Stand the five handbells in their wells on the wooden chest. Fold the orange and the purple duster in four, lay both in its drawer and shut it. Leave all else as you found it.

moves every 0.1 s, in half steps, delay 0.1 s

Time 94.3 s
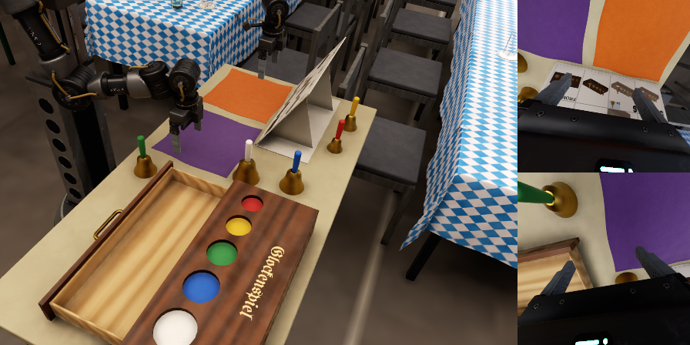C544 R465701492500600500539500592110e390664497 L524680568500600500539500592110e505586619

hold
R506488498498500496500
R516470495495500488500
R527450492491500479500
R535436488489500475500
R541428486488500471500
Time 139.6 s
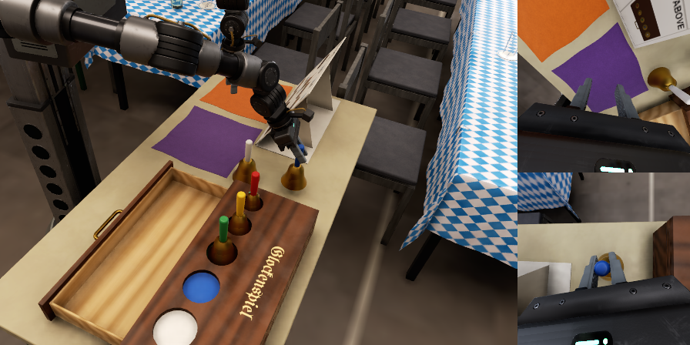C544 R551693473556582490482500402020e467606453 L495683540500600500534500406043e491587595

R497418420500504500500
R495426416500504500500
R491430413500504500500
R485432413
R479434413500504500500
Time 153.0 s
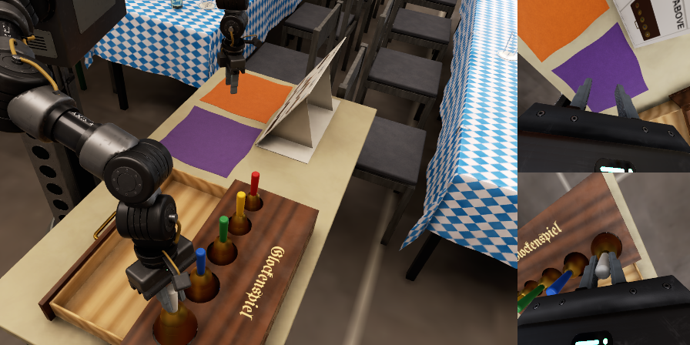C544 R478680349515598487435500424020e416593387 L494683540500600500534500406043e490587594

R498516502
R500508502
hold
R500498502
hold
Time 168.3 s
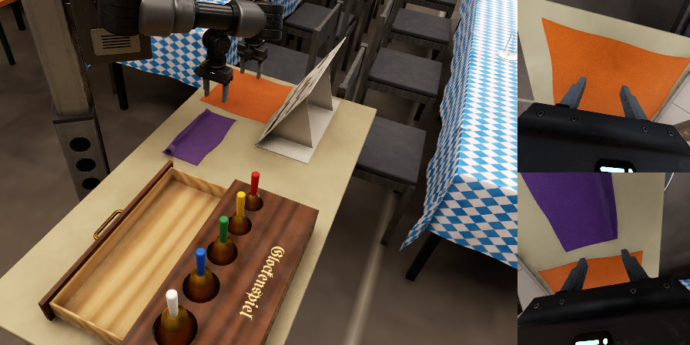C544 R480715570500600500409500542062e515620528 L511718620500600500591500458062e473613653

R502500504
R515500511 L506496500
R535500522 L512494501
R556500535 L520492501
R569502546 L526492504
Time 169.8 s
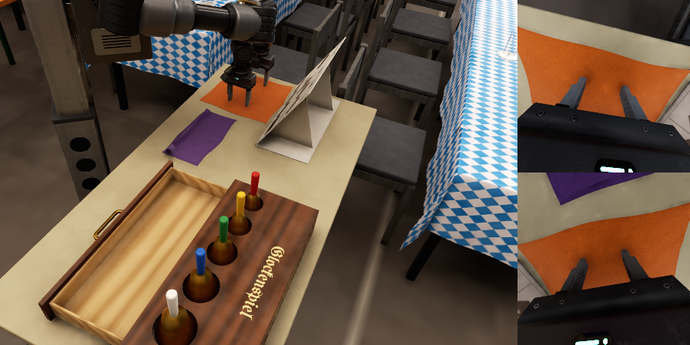C544 R501727584500600500409500542062e511626533 L518727621500600500591500458062e475621645

R500500500
R502506500500496500500 L502506500500496500500
R502512500500492500500 L502512500500492500500
R500512500 L500512500
R500508500 L500508500
R500506500 L500506500500502500500
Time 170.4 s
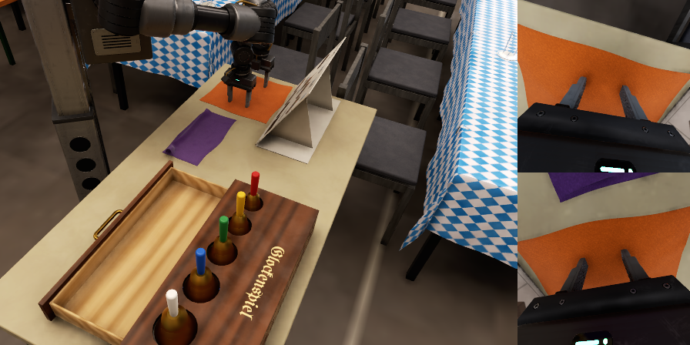C544 R501729584500600500408500539062e511626534 L518729621500600500592500461062e475622645

R500506498500502500490 L500506500500502500490
R500506500500502500490 L500506500500502500490
R500506500500502500490 L500506500500502500490
R500506500500502500490 L500506500500502500490
R500506498498502502490 L500506500500502500490
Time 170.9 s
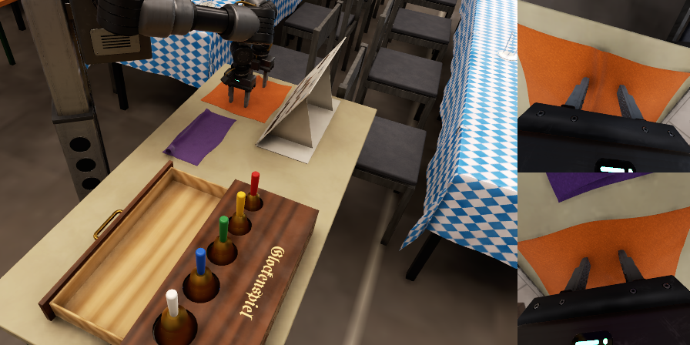C544 R501729584500600500408500540052e511627534 L518729621500600500592500460052e475622644

R500506498498502502490 L500506500500502500490
R500506498500502500490 L502506500500502500490
R500506498500502500490 L500506502500502500490
R500506498500502500490 L500506502500502500490
R500506498500502500490 L500504500500502500490
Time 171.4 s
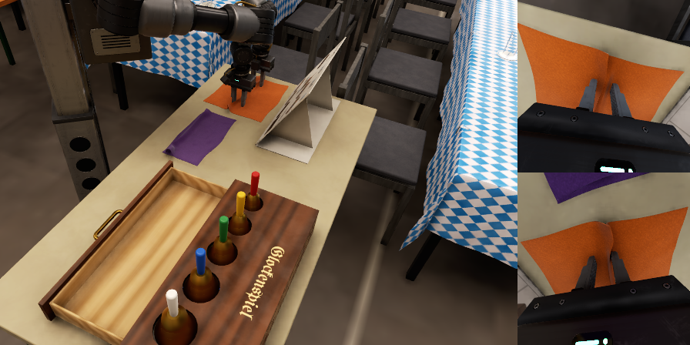C544 R501729584500600500409500541027e511627534 L518729621500600500591500459023e475622644

R500506500500502500490 L500504500500502500490
R500502500498502502491 L500502502500502500493
R500500498498500502493 L500500502500502500494
R500496498 L500496502500500500495
R500490498500500500495 L500490502
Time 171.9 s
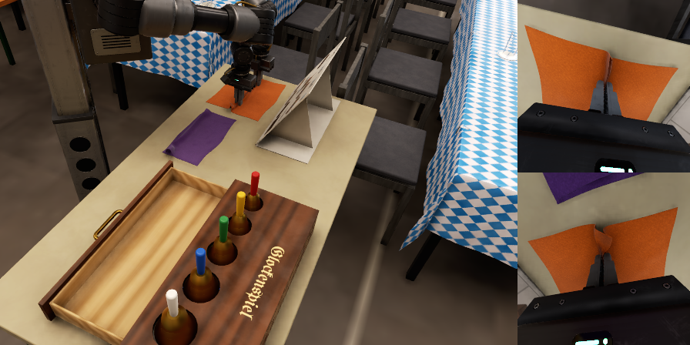C544 R501729584500600500409500542003e510627534 L518729621500600500590500457003e475622645

R502476498 L502476500
R504460498 L504460496
R508442498 L508440494
R510434497 L508434493
R508456498 L506456494
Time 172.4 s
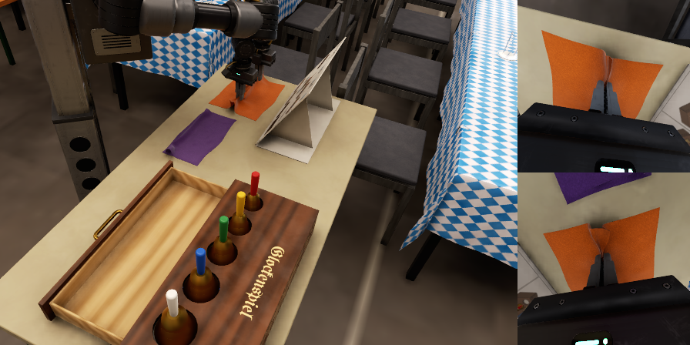C544 R502719584500600500409500542003e514619531 L520718621501600500591499458003e476614647

R502486500
L500500500
hold
R500500500
hold
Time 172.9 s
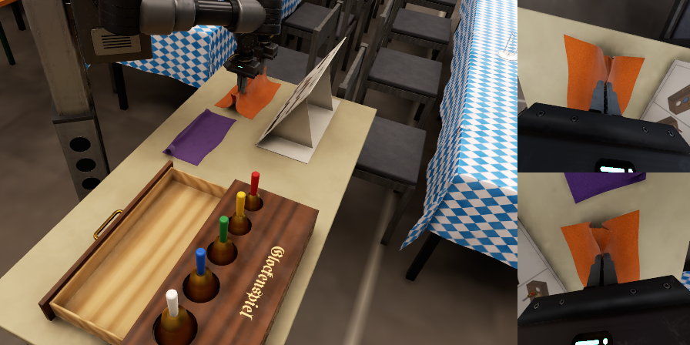C544 R503715584500600500409500542003e514618531 L520715620500600500591500458003e476613647

hold
R510478495 L510478495
R525454487 L525454489
R539436480 L541436480
R552428475e524438467 L552428475
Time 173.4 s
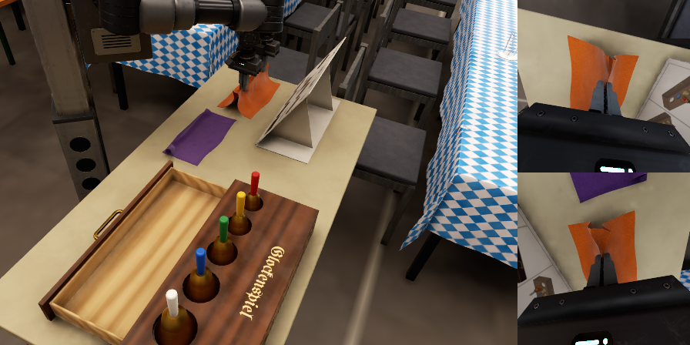C544 R505710582500600500409500542003e516615529 L523710619500600500591499458003e477610646

R558428471e522434463 L558426471
R558434473e518432469 L558434473
R539462484e511454483 L539462482
R510498497e500488500 L510498495
R477534511e493520518 L477534511
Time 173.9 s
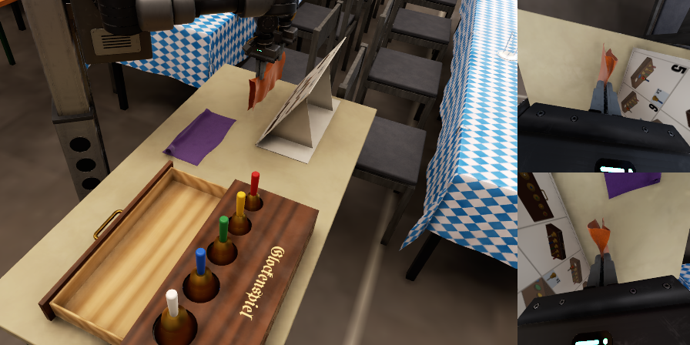C544 R519694576500600500409500542003e521599521 L536694612500600500591500458003e482601632

R454554523 L454556525
R440562530 L440562530
R434558530 L434558530
R432554528e474556536 L432554528
R432550528 L432550528
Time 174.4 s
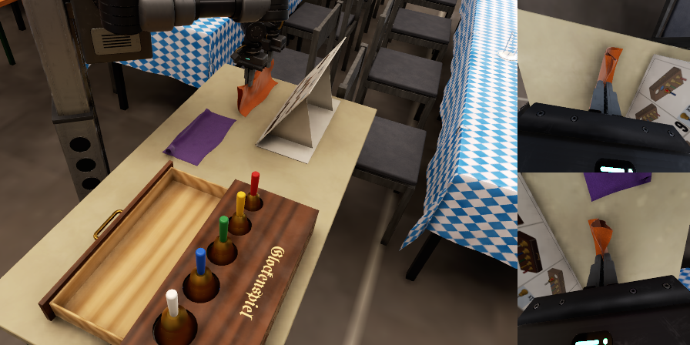C544 R507707582500600499409500542003e517609529 L524707618501600500591499458003e477608645

R430546532 L430546530e469518554
R430542532 L430542532
R440534526 L438534528
R455526519 L453526521
R475514511 L475512511500500502500
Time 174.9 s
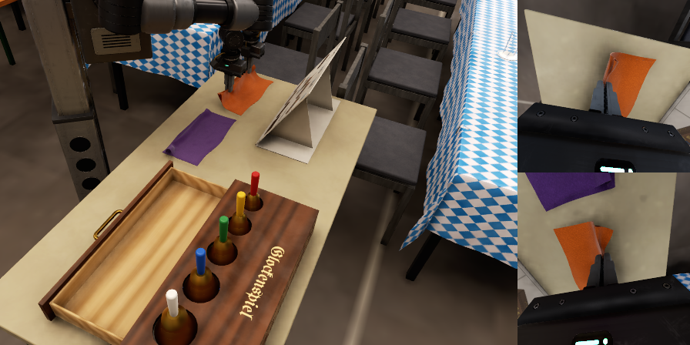C544 R490719590500600499409500542003e508621540 L507719626501600500591499458003e469614659

hold
hold
hold
hold
R486498507500500500532 L486500507500500500532
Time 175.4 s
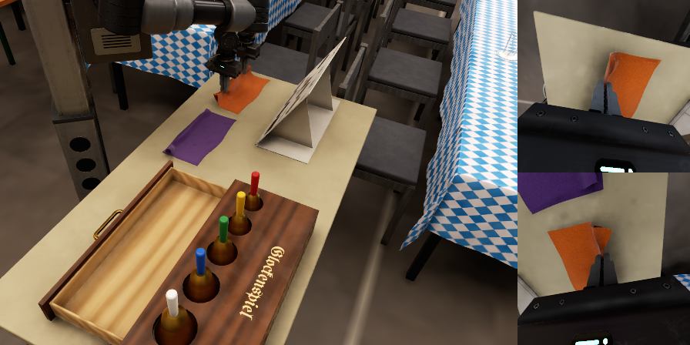C544 R487721591500600500409500542003e506623542 L504720628500600500591500458003e468615661

R473500510 L473500512
R467500514 L469500514
R467496514 L469498514
R473484512 L471484512
R477470509500496500500 L477470511500502500500
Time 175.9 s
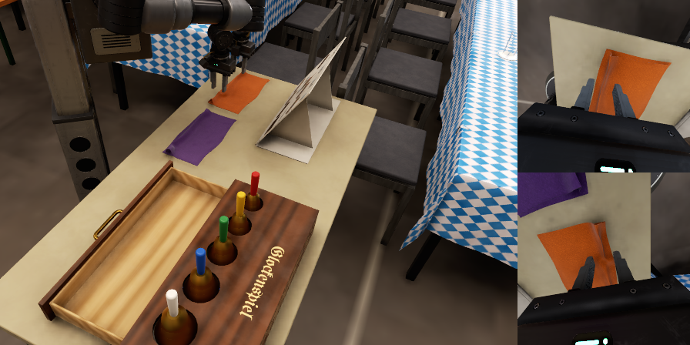C544 R480720594500600500409500542035e503623545 L498720631500600500591500458035e464614666

R492466500500480500500 L485464511500514500500
R505470490500460500533e512464499 L493468514500524500533
R517484481500444500500e519464489 L499480516500534500500
R521498477500432500500e519472485 L505494518500540500500
R526506476500426500500 L505502518500544502500
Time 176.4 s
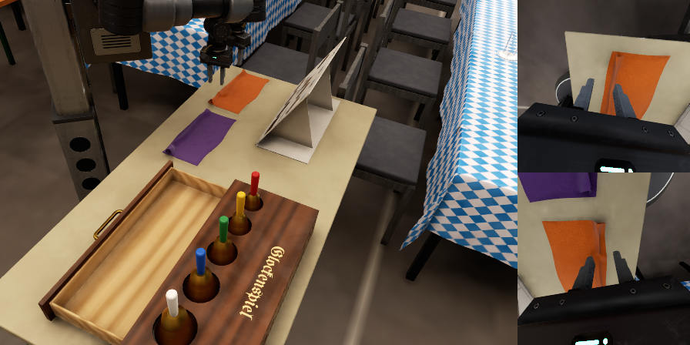C544 R479713593500600500402500518035e504616546 L494713634500600500583500444043e461608671

R523506477500428500500e517490481 L505502518500544502500
R524506475500428500500e520500475 L505502518500544500500
R524506475500426500500 L503502518500544498500
R524508475500428500500 L503502518500542500500e489506509
R523506477500426500500e515494479 L505502518500544500500e494506508
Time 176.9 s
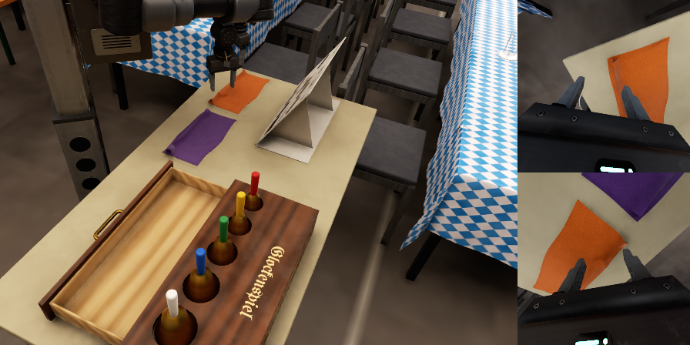C544 R486715587500600500412500452068e509614541 L496713639500600500554500416068e460606672

R523508477500426500500e518502475 L505506518500544500500
R524508475500428500500e515498479 L505504518500544500500e494502506
R526506476500428500500 L505502518500542500500e489508509
R523506477500428500500e513494481 L503504518500542500500
R519506481500438500500e513506477 L503502516500536500500
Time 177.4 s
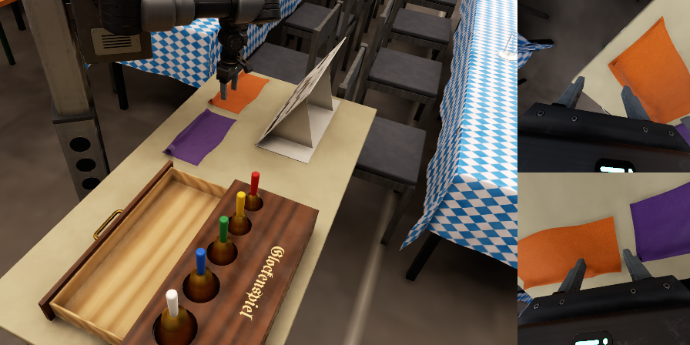C544 R492717580500600500462500408068e513612536 L497714644499600500516500401068e458607674

R517504485500454500500 L503500512500528500500
R509504491500474500500 L502500504500516500500
hold
L500500500
hold
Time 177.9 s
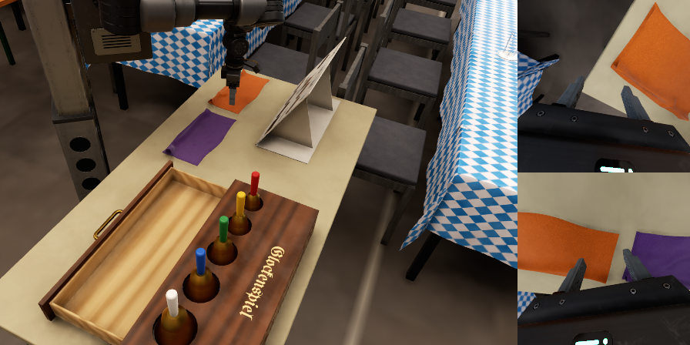C544 R495718577500600500497500400068e515612532 L498715647499600500494500400068e458607674

hold
hold
B498500496
B491500484
B482501467
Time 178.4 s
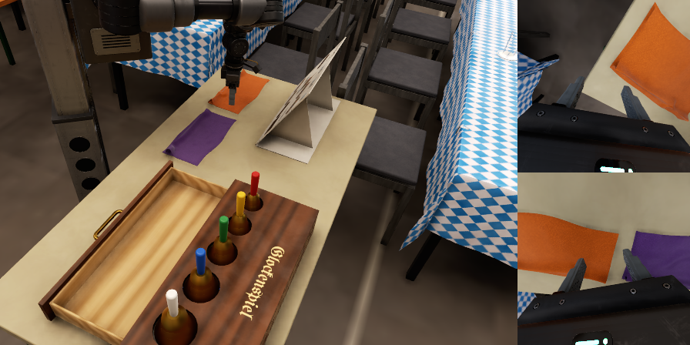C544 R495718576500600500496500400068e515612532 L498715646499600500494500400068e459607674

R498496494 B473501451
L498494492 B467502440
B464502434
R498500498 B463502432
B464502437
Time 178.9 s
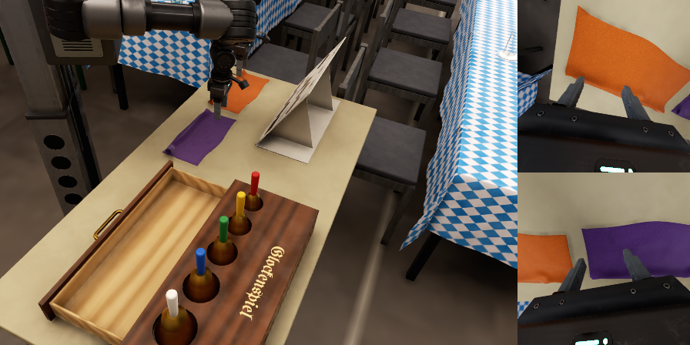C544 R484718550500600500475500403068e497612506 L502715618499600500473500404068e468607656

B468502443
R500500502 B475501455
R502500502 B483501471
L502502502 B493500488
R504502506 L502504506
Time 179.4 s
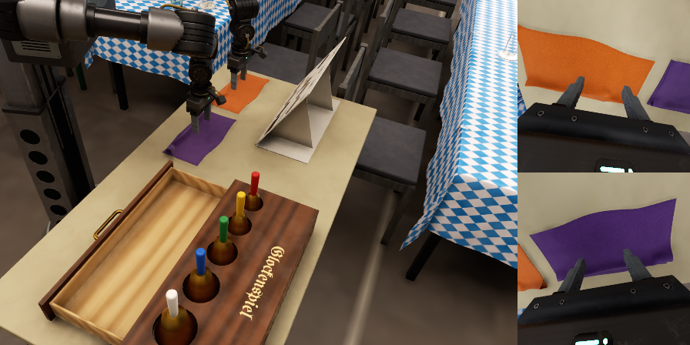C544 R471718532500600500459500409068e473612483 L499714595500600501458500409068e474607636

hold
hold
hold
hold
hold
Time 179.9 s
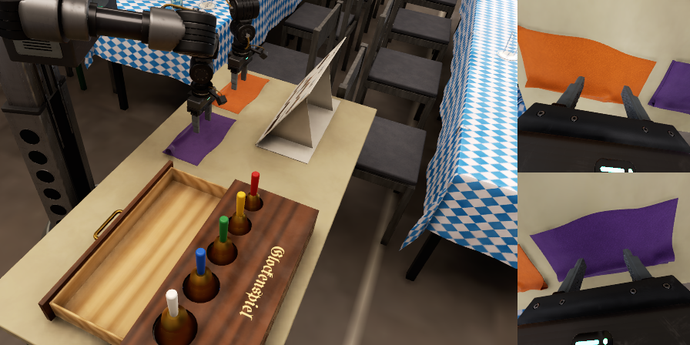C544 R471718533500600500459500409068e473612484 L500715596499600500458500409068e474607636

hold
hold
hold
hold
R498492500 L503498520
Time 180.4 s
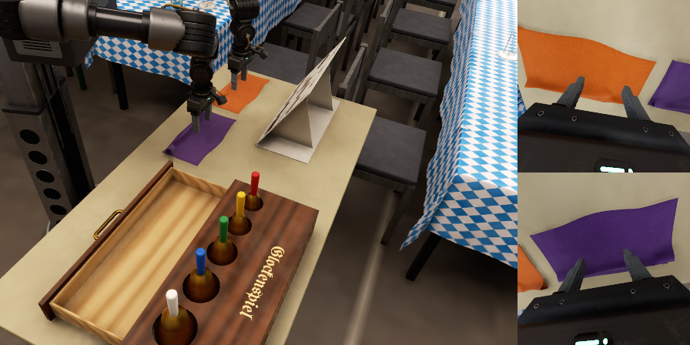C544 R471718532500600500459500409068e473612484 L500715596499600500458500409068e474607636

R498490502 L507502543e484508533
R498504504 L509520547500500498500e482526533
R498524504 L506540540
R498538500 L503546520
R500542498e494538502 L502542506
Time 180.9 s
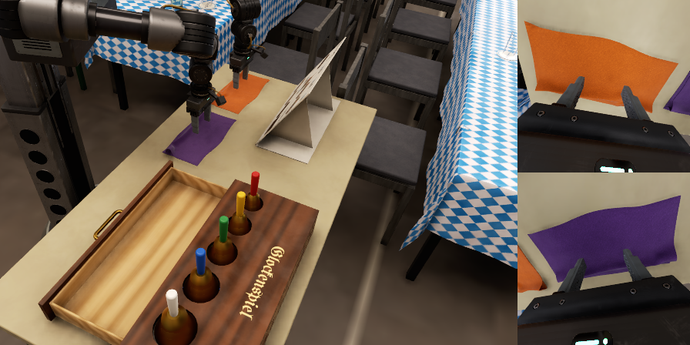C544 R471720533500600500459500409068e473613484 L501720606500600500458500409068e471611642

R500526498e496528496 L500524498
hold
hold
hold
R500500500 L500500500
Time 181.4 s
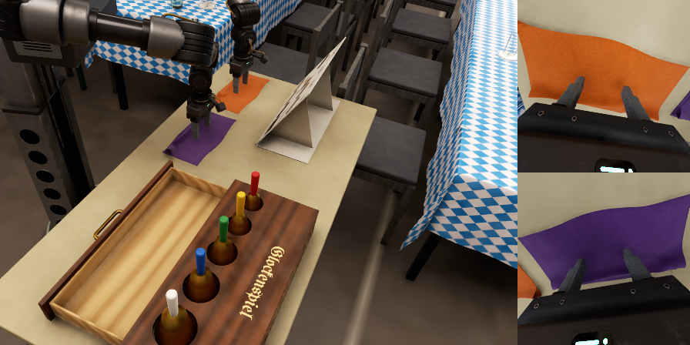C544 R471725533500600500459500409068e472618484 L501725606500600500458500409068e471615641

hold
R500508500500504500500 L500508498500498500500
R500520502500508500500 L498522496498494500500
R500524502 L498526496498492502500
R500516500500502500500 L500518498500496500500
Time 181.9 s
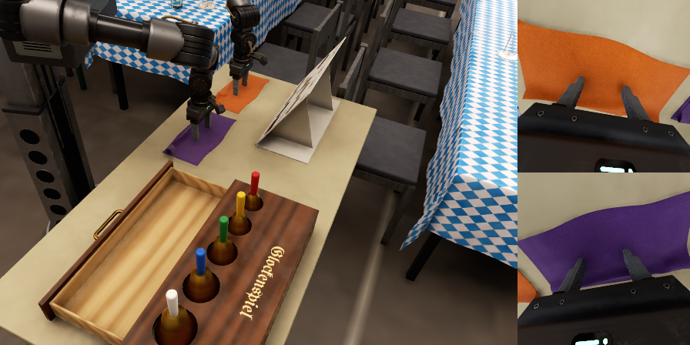C544 R471728533500600500456500410068e471620484 L501728605500600500460500408068e471617640

R500508500 L500508498500500500500
R500506500 L500508498500502500500
R500506500500498500490 L500506500500502500490
R500508500500498500490 L500506500500502500490
R500508500500498500490 L500506500500504500490
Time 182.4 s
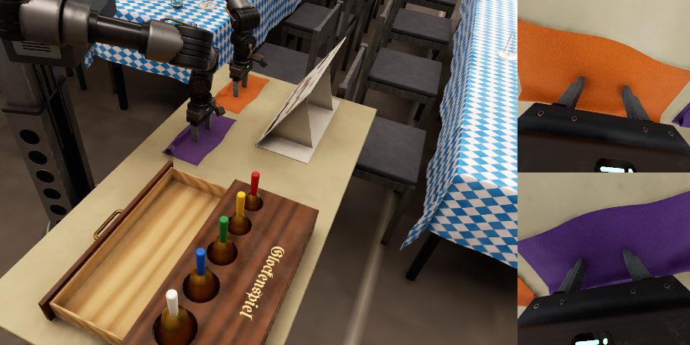C544 R471729533500600500456500410068e471622485 L501729605500600500461500408068e471618639

R500506498500498500490 L500508500500504500490
R500506498500498500490 L500508500500502502490
R500506498500498500490 L500506500500502502490
R500506500500498500490 L500506500500502500490
R500506500500498500490 L500506500500502500490
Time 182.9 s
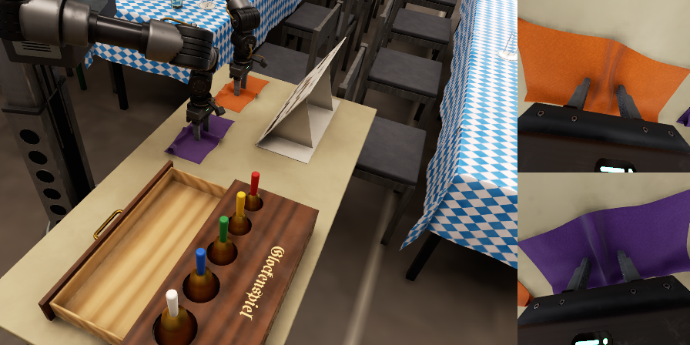C544 R471729533501600500458500409042e471622485 L501729605500600500459500409042e471618639

R500508500500498500490 L500508502500502500490
R500506500502498500490 L500506502500502500490
R500506498502498502490 L500506500500502502490
R502508500500498502490 L500508500500502502490
R502504500500498500490 L500506500500502500490
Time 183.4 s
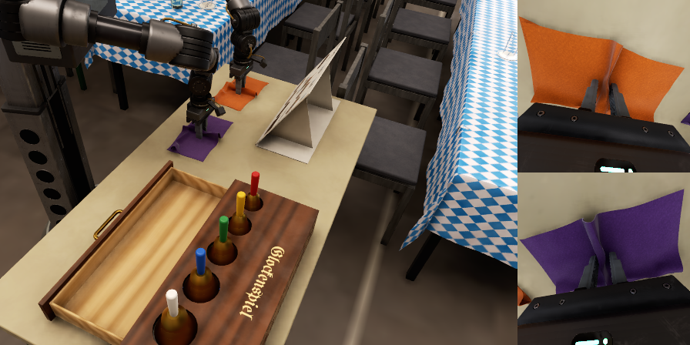C544 R471729533500600500459500409019e471622485 L502729605500600500457500410020e471618639

R500502500500500500490 L498502500500502500490
R500498500500500500494 L498498500500500500494
R502496500500500500495 L500496500500500500495
R500486500 L500486500
R500468500 L500468500
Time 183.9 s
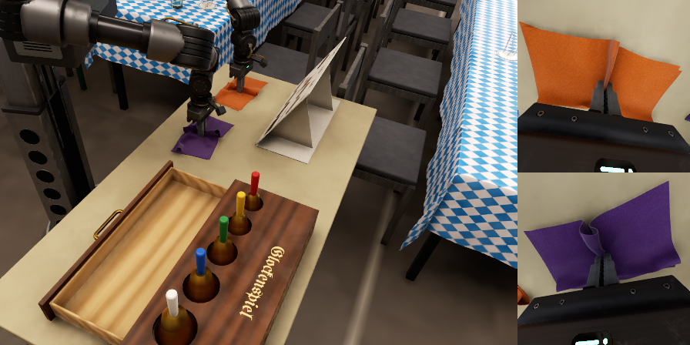C544 R471728533500600500460500409003e471621485 L501728605500600500457500410003e471618639

R500448500 L500450500
R500434500 L500436500
R500446498 L500446500
R500474498 L500472498
hold
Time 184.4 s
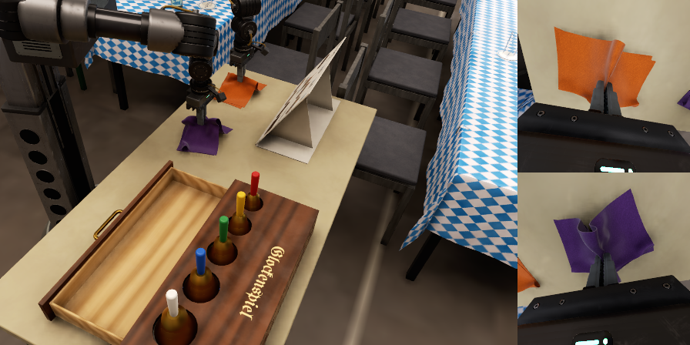C544 R471715533500600500460500409003e473612482 L502715605500600500457500410003e470609643

R500500500
hold
L498500500
hold
R500486500 L500486500
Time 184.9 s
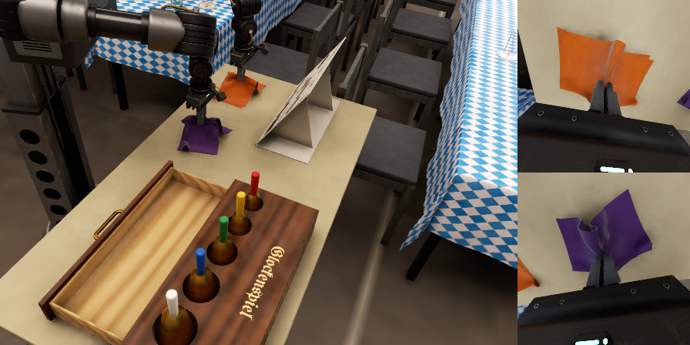C544 R471715533500600500460500409003e473612482 L501715605500600500457500410003e470609643

R500462500 L500462500
R500434500 L500434500
R498414500e504430492 L498412500498498500500
R502410496500490500500 L488414495498490502500
R508418494500478500500 L473428490500478502500
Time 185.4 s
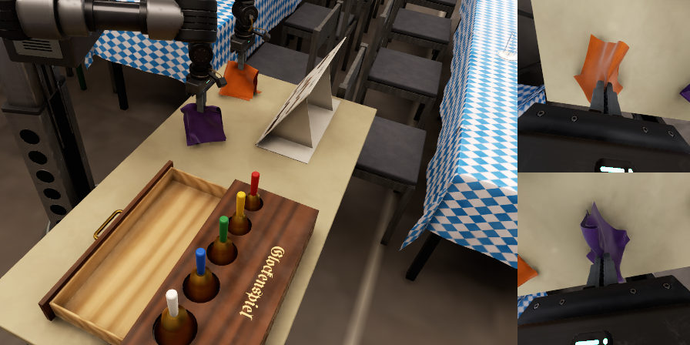C544 R471700533500600500460500408003e474602481 L501700605500600499458499409003e469601646

R515436491498468500500 L461450484502468502500
R517448491500464500500 L455464479500462500500
R519454489500464502500 L449474479500462500500e494482508
R519458489500464502500 L445476479500462502500
R519458489500464500500 L445478477500462502500
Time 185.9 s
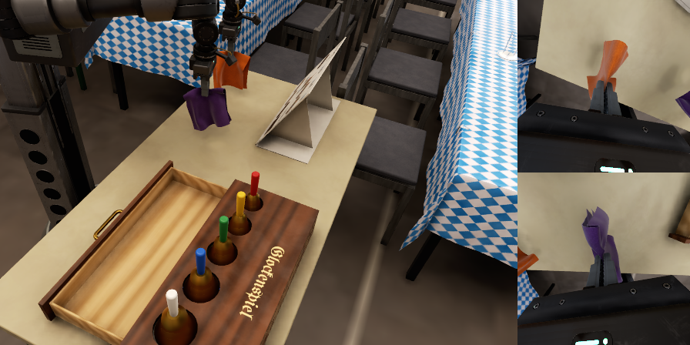C544 R475684531500600500489500401003e473587477 L490689601500600499487499401003e466593650

R519460489500462500500 L443482477500462502500
R519460489500462500500 L443482477502462500500
R519462489500464500500 L443482477502462500500
R521462487500464500500 L445482477500462502500e505480488
R519462487500464500500 L445482477500462502500e507466482
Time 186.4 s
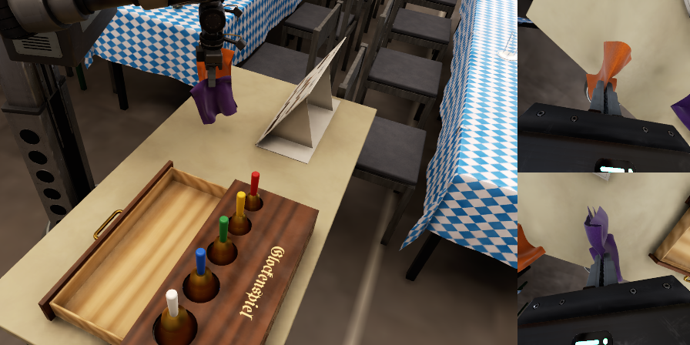C544 R480673528500600500524500403003e472577474 L475684595500600500522500403003e467591650

R517464489500466500500 L445484479500462502500e507470480
R515470489500468500500 L451486481500466500500e509482481
R512478493500476500500 L465490488500476500500
hold
L496500498
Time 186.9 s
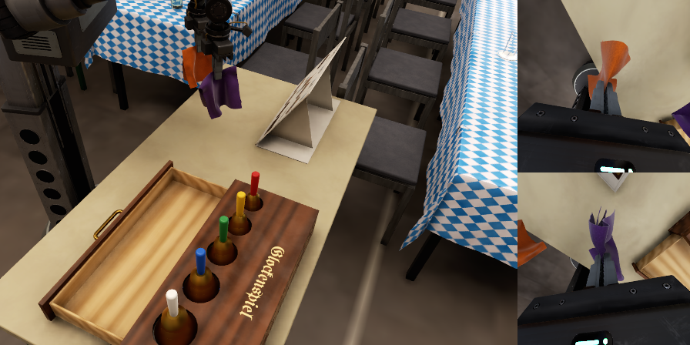C544 R484665525500600500549500413003e469569472 L463680590500600500548500412003e468585645

L500500500500500502500
hold
hold
hold
hold
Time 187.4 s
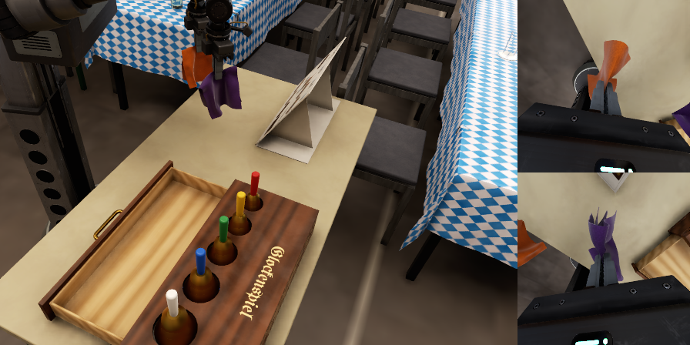C544 R484666525500600500549500413003e469569472 L463680590499600500548500413003e469585645

R498500500
hold
hold
hold
hold
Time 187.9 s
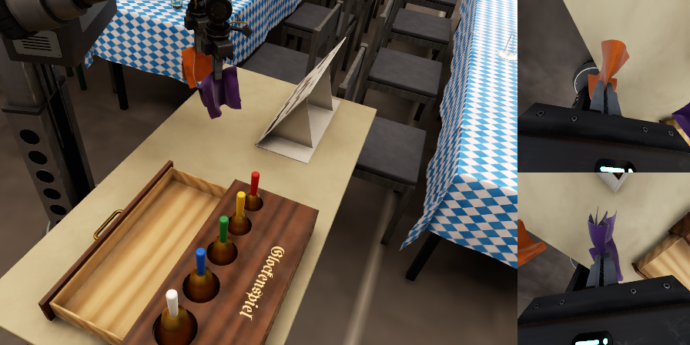C544 R484666525500600500549500413003e469569472 L463680590499600500548500413003e469585645

hold
hold
B501500498
B502500491
B505500480
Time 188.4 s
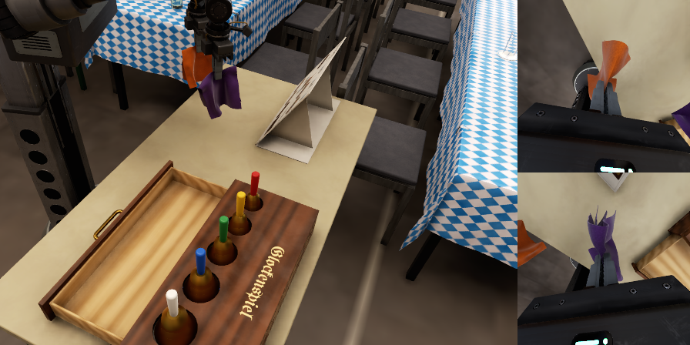C544 R484666525500600500548500412003e469569471 L463680590499600499548500412003e469585645

R502500496 L502500496 B508500469
B511500458
R502502494 B513499450
B515499442
L500498498 B517499436
